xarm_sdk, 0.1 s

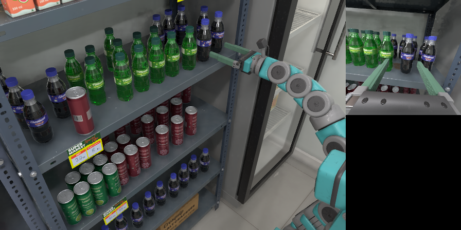R 529 -73 1205, 100 7 1, 7 -100 0, 79. Camera -47 718 1718, 55 -53 -64, -70 -71 -1
arm.set_servo_cartesian([529.5, -72.7, 1205.5, -1.5, -89.4, -174.4])
arm.set_gripper_position(843)

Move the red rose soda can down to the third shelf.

arm.set_servo_cartesian([509.9, -30.0, 1204.7, -108.6, -89.9, -62.4])
arm.set_gripper_position(846)
